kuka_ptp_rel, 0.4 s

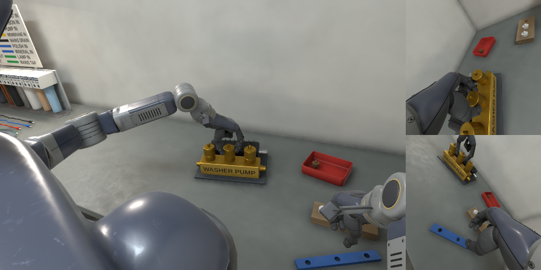R joints 83 60 -70 103 78 -80 -23, 447 -339 96, 0 0 -100, 84 54 0, 27, tips 15 26 124, 24 68 126, 6 68 125, -10 40 67, -21 39 60. L joints 22 77 -75 71 68 -62 8, 617 26 104, 0 0 -100, -78 63 0, 30, tips 14 -24 124, 24 -69 125, 6 -70 125, -10 -41 57, -22 -41 52. Torso joints 589. Base. Camera -1 -333 594, 69 51 -51, 54 -84 -11

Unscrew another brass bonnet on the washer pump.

R: PTP_REL {A1 0.01, A2 0.11, A3 0.10, A4 0.08, A5 0.11, A6 -0.09, A7 0.08}
R: GRIP(26.4)
L: PTP_REL {A1 -8.49, A2 2.34, A3 -3.58, A4 2.15, A5 -22.37, A6 -18.13, A7 53.07}
L: GRIP(15.6)
L: SET_thumb({thumb_x 1.1, thumb_y -0.4, thumb_z 0.0})
L: SET_index({index_x -0.1, index_y -0.3, index_z -0.2})
L: SET_ring({ring_x -0.4, ring_y -1.7, ring_z -1.9})
L: SET_little({little_x -0.2, little_y -0.4, little_z -1.0})
SET_torso({t1 -0.9})
